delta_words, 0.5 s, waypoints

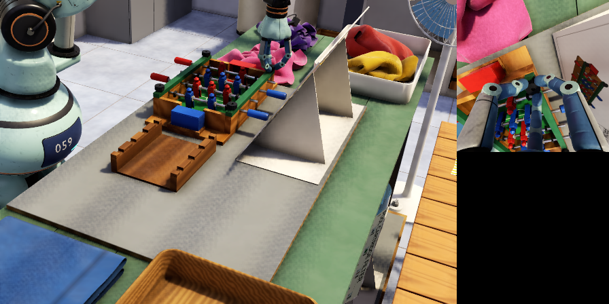R 162 622 1525, 0 100 0, 24 0 -97, 19, tips 0 -17 145, 18 1 145, -9 14 145. Base. Camera 726, 3 52 85, 100 -6 0

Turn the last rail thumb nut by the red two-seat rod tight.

R up 1 near 1 cw 12 close 17t500517491i468505485m513468482 B500500500
